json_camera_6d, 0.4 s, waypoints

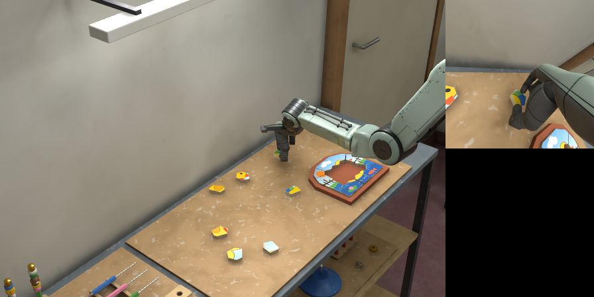R 198 20 2121, 2 84 54, -7 -54 84, 20, tips 23 29 129, 23 82 131, 8 53 77, -13 50 69. Base. Camera 1227, -2 -84 -54
{"arm": {"position": [0.198, 0.020, 2.121], "rotation": [-0.997, 0.057, -0.049, -0.072, -0.542, 0.837], "gripper": 0.020, "thumb": [0.023, 0.029, 0.129], "index": [0.023, 0.082, 0.131], "middle": [0.008, 0.053, 0.077], "ring": [-0.013, 0.050, 0.069]}, "base": [0.000, 0.000, 0.000]}

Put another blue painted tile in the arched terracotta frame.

{"arm": {"position": [0.305, 0.026, 2.099], "rotation": [-0.997, -0.022, 0.071, 0.072, -0.543, 0.836], "gripper": 0.005, "thumb": [0.023, 0.034, 0.127], "index": [0.024, 0.074, 0.129], "middle": [0.008, 0.053, 0.076], "ring": [-0.014, 0.051, 0.067]}, "base": [0.000, 0.000, 0.000]}
